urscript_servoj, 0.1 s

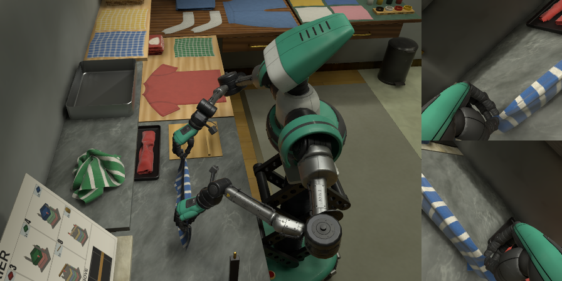R joints 54 41 -58 126 35 -83 49, 463 -53 130, 2 0 -100, 94 34 2, 0, tips 16 44 122, 21 56 125, 4 53 124, -12 50 122, -27 52 110. L joints 25 81 -28 131 51 -60 47, 458 272 125, 1 0 -100, -100 10 -1, 0, tips 16 -43 122, 21 -57 125, 4 -56 124, -13 -54 122, -27 -55 109. Torso joints 248. Base. Camera 440 1083 1210, -6 -75 -66, -100 8 0
servoj([0.9430, 0.7219, -1.0121, 2.2022, 0.6038, -1.4470, 0.8524]) # right
rq_move(255) # right
set_thumb([0.016, 0.044, 0.122]) # right
set_index([0.021, 0.056, 0.125]) # right
set_middle([0.004, 0.053, 0.124]) # right
set_ring([-0.012, 0.050, 0.122]) # right
set_little([-0.027, 0.052, 0.110]) # right
servoj([0.4291, 1.4184, -0.4810, 2.2894, 0.8836, -1.0437, 0.8210]) # left
rq_move(255) # left
set_thumb([0.016, -0.043, 0.122]) # left
set_index([0.021, -0.057, 0.125]) # left
set_middle([0.004, -0.056, 0.124]) # left
set_ring([-0.013, -0.054, 0.122]) # left
set_little([-0.027, -0.055, 0.109]) # left
set_torso([0.248])
set_base([0.000, 0.000, 0.0000])

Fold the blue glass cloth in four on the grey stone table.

servoj([1.0015, 0.7188, -1.0036, 2.1669, 0.6708, -1.4322, 0.8002]) # right
set_thumb([0.017, 0.052, 0.119]) # right
set_index([0.021, 0.048, 0.122]) # right
set_middle([0.004, 0.052, 0.123]) # right
set_ring([-0.012, 0.051, 0.122]) # right
servoj([0.4962, 1.3548, -0.4704, 2.2549, 0.9133, -1.1169, 0.7593]) # left
rq_move(254) # left
set_thumb([0.016, -0.049, 0.119]) # left
set_index([0.020, -0.051, 0.123]) # left
set_base([0.000, 0.000, 0.0001])
